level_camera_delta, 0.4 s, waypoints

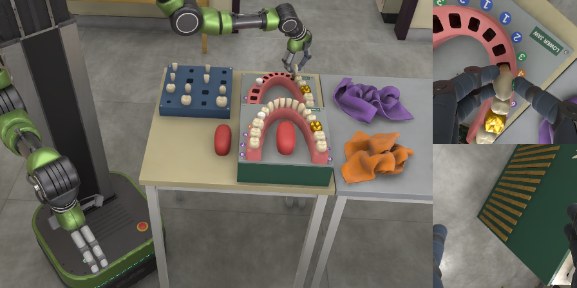R -290 990 610, 33 85 -41, 53 -53 -67, 126, tips 0 -75 146, 12 74 147, -12 74 147. L 301 1062 1451, -1 100 -1, 90 1 43, 14, tips 0 16 144, 12 -14 146, -12 -15 146. Base. Camera 1153, 1 71 70, 100 -1 0

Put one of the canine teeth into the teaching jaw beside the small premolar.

R500500500500500500500 L499533500500500501487t500487495i500512495m500513495 B500500500
